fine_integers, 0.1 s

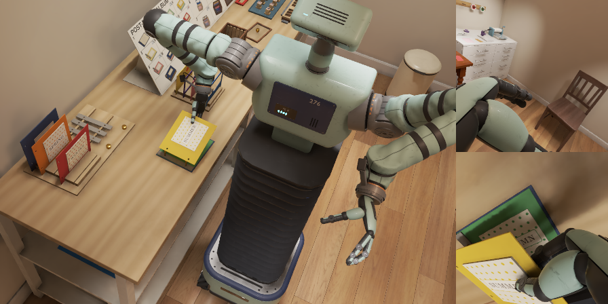R 3 -370 96, 96 19 -19, -21 12 -97, 1, tips 13 31 105, 20 44 105, 5 46 105. L 496 206 498, 68 -58 -44, -61 -78 9, 81, tips 13 10 103, 18 -89 104, 3 -89 105. Base. Camera 1059 99 1322, -62 -18 -76, -41 90 11
284,-37025,9635,-13307,12796,-8709,68,1278,3147,10466,2001,4387,10547,498,4563,10506,49641,20609,49804,22540,-7093,13539,8060,1270,1026,10334,1784,-8898,10428,341,-8947,10526,0,0,0

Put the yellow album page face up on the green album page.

553,-37968,8930,-12830,12999,-8400,0,1545,4018,10158,1821,3819,10331,491,4362,10399,49671,20541,49801,22543,-7087,13527,8060,1269,1025,10334,1784,-8896,10429,341,-8945,10527,-3,-4,2
